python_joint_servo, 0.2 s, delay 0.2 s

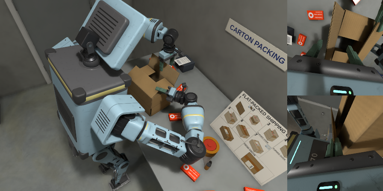R joints 67 52 -70 104 150 -61 -24, 361 -91 223, -34 93 -16, 46 2 -89, 3. L joints 120 6 -103 73 112 -86 -23, 491 -8 280, -1 0 -100, -100 -5 1, 76. Torso joints 506. Base. Camera -187 -649 1066, 40 51 -76, 80 -60 2
right.servo_j([1.168, 0.907, -1.230, 1.815, 2.617, -1.067, -0.425])
right.gripper.move(0.003)
left.servo_j([2.086, 0.103, -1.796, 1.273, 1.950, -1.496, -0.404])
left.gripper.move(0.076)
torso.move(0.506)
base.move(0.000, 0.000, 0.000)

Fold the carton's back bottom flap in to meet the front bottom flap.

right.servo_j([1.165, 0.909, -1.233, 1.818, 2.610, -1.061, -0.428])
right.gripper.move(0.001)
left.servo_j([2.057, 0.103, -1.807, 1.284, 1.923, -1.470, -0.401])
